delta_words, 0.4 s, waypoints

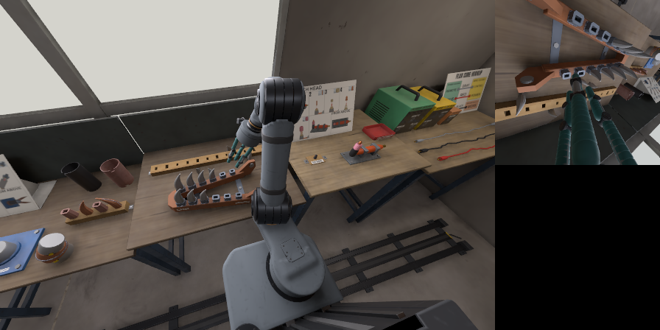R -61 571 512, -43 90 -6, -29 -20 -94, 35. Base. Camera 729, 0 76 65, 100 0 0

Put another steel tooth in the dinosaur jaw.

R left 1 tipaway 0 B500433500
